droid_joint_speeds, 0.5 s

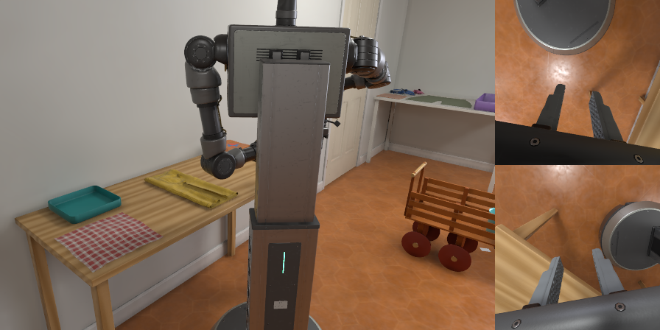R joints 74 37 -102 102 -71 -17 53, 460 -258 152, -1 0 -100, -98 -18 1, 39. L joints -2 -4 -60 100 -15 -103 26, 212 -65 62, 0 0 -100, 75 66 0, 33. Torso joints 906. Base. Camera -1131 209 692, 93 -8 -36, -8 -100 3

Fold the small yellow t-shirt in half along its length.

[0.00, 0.00, 0.00, 0.01, 0.00, 0.00, 0.01, 0.64, 0.00, 0.00, 0.00, 0.01, 0.00, 0.00, 0.00, 0.70, 0.000, 0.064, 0.008, 0.556]
